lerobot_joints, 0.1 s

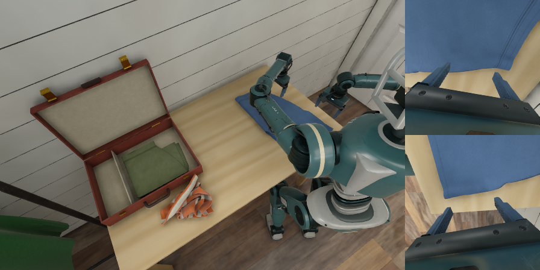R joints 78 31 -87 108 79 -89 -49, 410 -82 86, 1 1 -100, 81 59 1, 97. L joints 83 19 -88 58 -96 86 -22, 594 141 87, 1 0 -100, 87 49 1, 98. Torso joints 382. Base. Camera -269 529 1006, 54 5 -84, -5 -99 -9
{"right_j1.pos": 77.9, "right_j2.pos": 30.8, "right_j3.pos": -87.5, "right_j4.pos": 107.9, "right_j5.pos": 78.5, "right_j6.pos": -89.3, "right_j7.pos": -49.2, "right_grip.pos": 88, "left_j1.pos": 82.7, "left_j2.pos": 19.2, "left_j3.pos": -88.2, "left_j4.pos": 58.0, "left_j5.pos": -95.9, "left_j6.pos": 85.7, "left_j7.pos": -21.7, "left_grip.pos": 89, "t1.pos": 381.8, "forward.pos": 0.0, "left.pos": 0.0, "turn_left.pos": 0.0}

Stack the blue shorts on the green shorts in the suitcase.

{"right_j1.pos": 79.6, "right_j2.pos": 30.1, "right_j3.pos": -85.8, "right_j4.pos": 107.0, "right_j5.pos": 80.6, "right_j6.pos": -91.2, "right_j7.pos": -46.6, "right_grip.pos": 88, "left_j1.pos": 84.1, "left_j2.pos": 25.3, "left_j3.pos": -87.7, "left_j4.pos": 69.6, "left_j5.pos": -95.3, "left_j6.pos": 87.8, "left_j7.pos": -17.2, "left_grip.pos": 86, "t1.pos": 381.8, "forward.pos": 0.0, "left.pos": 0.1, "turn_left.pos": 0.0}
